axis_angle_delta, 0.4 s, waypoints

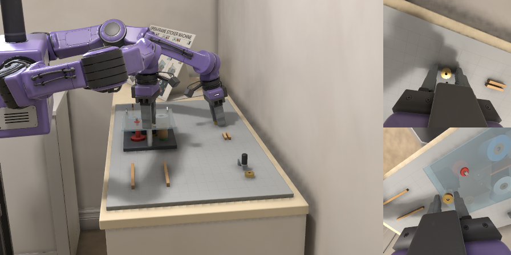R 416 -126 100, 0 0 -100, 40 92 0, 34. L 684 54 29, 21 1 -98, 4 -100 0, 44. Base. Camera 230 -1585 574, 20 93 -32, 98 -22 -2

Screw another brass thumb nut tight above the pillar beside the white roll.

right position: 0.0 0.0 -0.1; rotation: 0.00 0.00 1.00 42.8; gripper: 1.4
left position: 0.0 0.0 0.0
